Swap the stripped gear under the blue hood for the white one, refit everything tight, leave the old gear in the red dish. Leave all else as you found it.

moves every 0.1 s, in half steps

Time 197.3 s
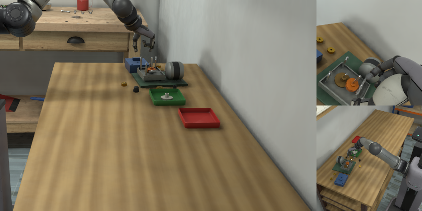C520 R491604694491596527596501527027t513512604i513566605m506537562r492534556e418531711

R547528533
R520518516
hold
hold
R498500499
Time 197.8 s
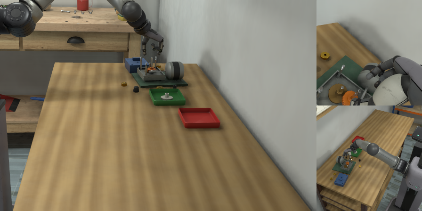C520 R497608698492596528597500525027t513512604i513566605m506537562r492534556e421534711

hold
R498512499
R498532499
R498554499
R498566499e526526497
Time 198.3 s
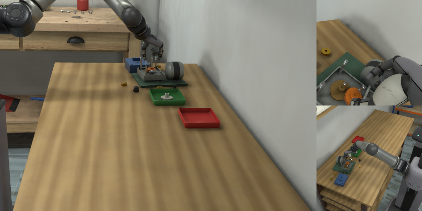C520 R497614698492596529597500525027t513512604i513566605m506537562r492534556e423535710

R498564499
R498552499
R498534501
hold
hold
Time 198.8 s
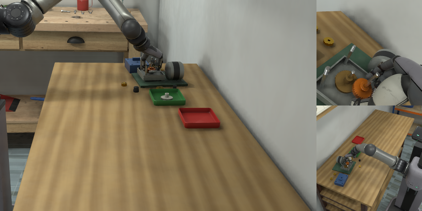C520 R497624698492596529597500525027t513512604i513566605m506537562r492534556e427540709

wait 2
Rt500506500i500495500
hold
Ri500495500
Rt500504500i500496500
Rt500504500i500496500
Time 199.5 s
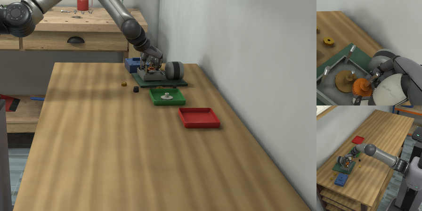C520 R497624698492596528597500525019t513518604i513561605m506537562r492534556e427540709

Rt500501500i500499500
Rt500504499i501495499m500500499r500500499
Rt500509498i501491498m500500497r500500497
hold
Rt501510498i501490498m500500497
Rm500500497r500500498
Rr500500498
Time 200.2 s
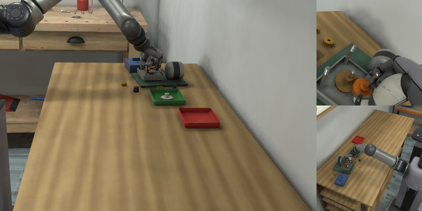C520 R497624698492596528597500525017t513519604i513560605m506537558r492534553e427540709

Rm500500497r500500498
hold
R498492499m500500498r500500498
R498480499m500500498r500500498
R498460499
